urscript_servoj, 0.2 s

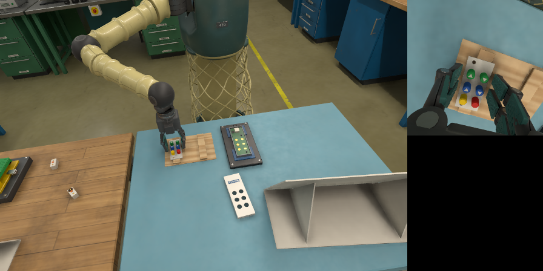R joints 79 55 93 99 -97 -85 43, 765 -319 34, 0 0 -100, -3 100 0, 56. Torso joints 684. Base. Camera 1464 -232 713, -72 4 -69, 14 99 -10
servoj([1.3814, 0.9543, 1.6211, 1.7206, -1.6976, -1.4799, 0.7438])
rq_move(127)
set_torso([0.684])
set_base([0.000, 0.000, 0.0000])

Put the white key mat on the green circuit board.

servoj([1.3818, 0.9535, 1.6194, 1.7204, -1.6968, -1.4784, 0.7359])
rq_move(218)
set_base([0.000, 0.000, -0.0003])
